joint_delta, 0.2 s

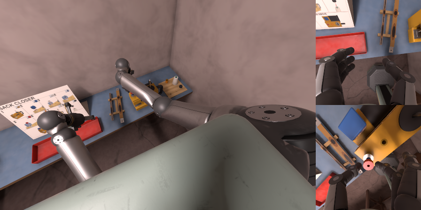R joints 44 -11 -26 56 46 -103 106, 654 -56 220, 0 -1 -100, -57 -82 0, 32, tips 0 -25 145, 23 84 142, 0 24 147, -23 85 141. L joints 3 -7 11 121 -2 -100 75, 524 264 253, 40 -4 -92, -9 -100 1, 68, tips 0 44 145, 23 -42 147, 0 -42 147, -23 -42 147. Torso joints 930. Base. Camera 118 -28 841, 47 -22 -85, -41 -91 0

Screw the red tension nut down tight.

R477505532541375502321503t500498500i500516490m500501500r500513492 L500500500500500500500501t500501500i500500500m500500500r500500500 B500500500
